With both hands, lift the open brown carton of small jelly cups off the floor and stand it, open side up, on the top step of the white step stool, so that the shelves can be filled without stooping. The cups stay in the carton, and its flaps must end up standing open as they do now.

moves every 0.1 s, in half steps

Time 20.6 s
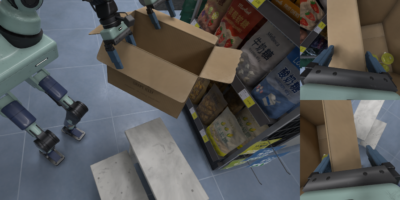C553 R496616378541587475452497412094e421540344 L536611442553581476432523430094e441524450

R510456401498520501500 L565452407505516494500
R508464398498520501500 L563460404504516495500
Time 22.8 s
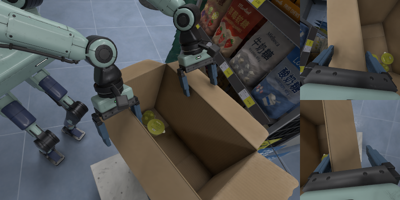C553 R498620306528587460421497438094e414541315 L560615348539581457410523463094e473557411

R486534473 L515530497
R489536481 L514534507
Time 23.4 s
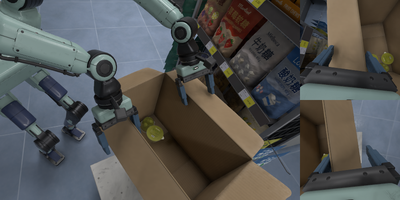C553 R498628304528587460421497439094e415544314 L560623346539581456410524463094e474560409

hold
hold
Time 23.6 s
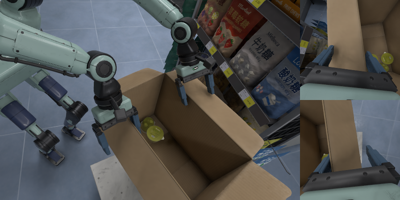C553 R498628304528587460421498439094e415544314 L560623346539581456410524463094e474561409

hold
R497502495 L504502509
R506500501 L497500502e495488511
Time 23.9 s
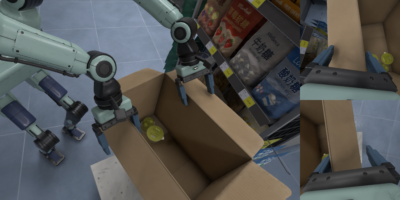C553 R498628304528587460421498439094e415544314 L560623346540581457410524462094e474560409

R512492507 L488492496e494480509
R517480510 L483482492e490474507
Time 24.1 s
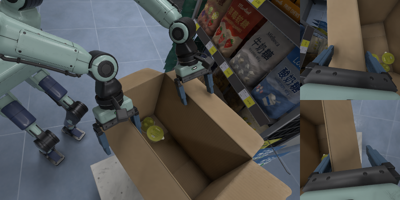C553 R499628304527587460421497439094e416544314 L559622346541581458411525462094e474559410

R515458514 L483462490
R508438512 L487444495
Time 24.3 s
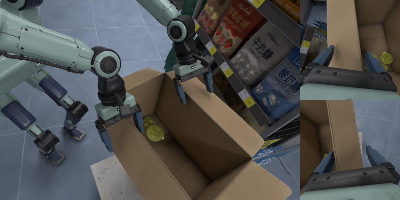C553 R500625305527587460421496439094e417544315 L558620345541581458411526463094e473557410

R501416509 L490430500
R495404506 L493420505
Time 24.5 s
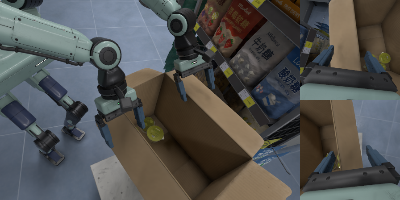C553 R500618306527587460421497439094e415542315 L557614345541581458411526463094e471554410

R478396503 L491408516
R457394498 L489402527
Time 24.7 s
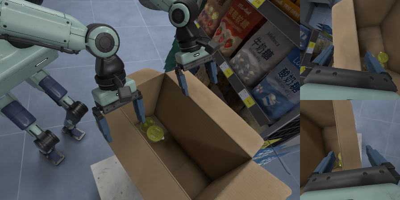C553 R499610306527587460421497439094e413539316 L557607346542581458411526463094e470551411

R434402492 L483404538
R418414490 L475414549
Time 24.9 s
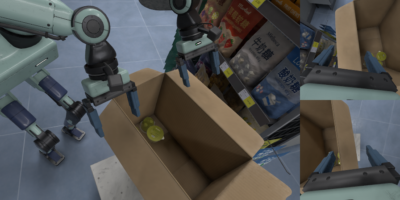C553 R494602305528587460421497439094e408534315 L555600349542581458411526463094e468547413

R411432490 L470432552
R412448492 L467446551
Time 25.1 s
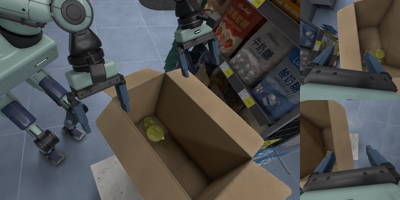C553 R487597304528587460421497439094e401529314 L553594353542581458411527463094e466542416

R423466497 L465466545
R437478500 L467478537
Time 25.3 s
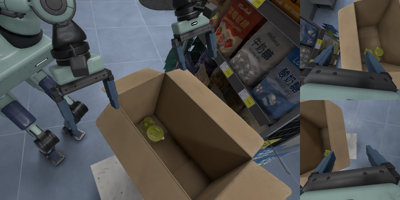C553 R481594304528587460421497439094e395525313 L550591357542581458411527463094e463538420

R458490502 L475490524
R477496501
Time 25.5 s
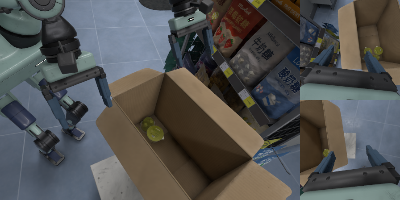C553 R477593304528587460421497439094e391523313 L548590359542581458411526463094e461535422

hold
L499500503
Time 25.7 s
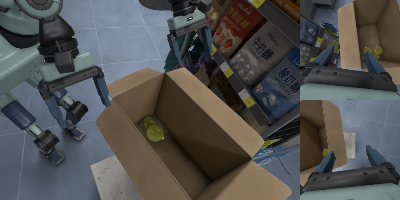C553 R477593304528587460421497439094e390522313 L548590359541581458411526463094e460535423

hold
hold
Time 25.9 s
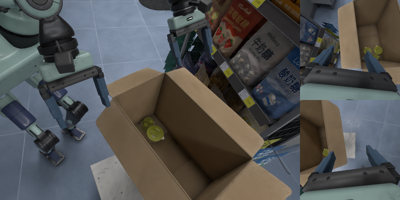C553 R477593304527587460421497439094e390522313 L548590359541581458411526463094e460535423

hold
hold
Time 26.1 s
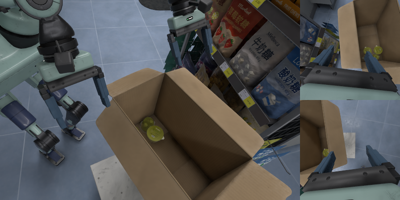C553 R477593304527587460421497439094e390522313 L548590359541581458411526463094e460535423

hold
hold
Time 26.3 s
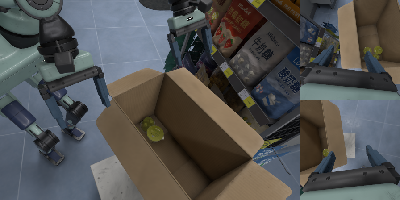C553 R477593304527587460421497439094e390522313 L548590359541581458411526463094e460535423

hold
hold
